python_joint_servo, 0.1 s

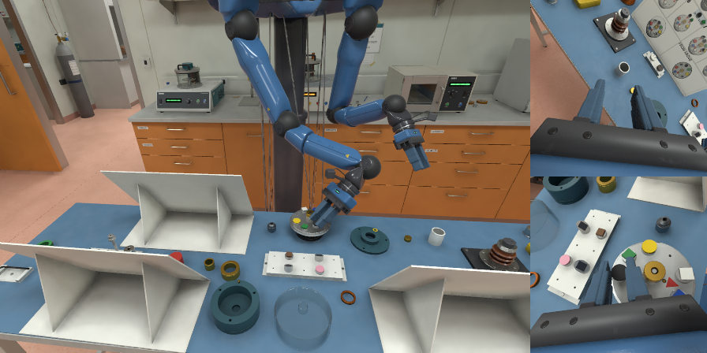R joints -40 27 58 -44 -105 -69, 517 -49 87, 19 -72 -67, -97 -26 0, 23. L joints 15 -18 135 0 -72 -160, 448 314 204, 68 19 -70, 48 -84 24, 40. Torso joints 793. Base. Camera 1147 -290 647, -85 11 -51, 15 99 -3
right.servo_j([-0.692, 0.477, 1.004, -0.774, -1.825, -1.212])
right.gripper.move(0.023)
left.servo_j([0.257, -0.316, 2.357, -0.008, -1.251, -2.786])
left.gripper.move(0.040)
torso.move(0.793)
base.move(0.000, 0.000, 0.000)

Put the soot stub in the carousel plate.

right.servo_j([-0.692, 0.477, 0.991, -0.771, -1.813, -1.199])
right.gripper.move(0.000)
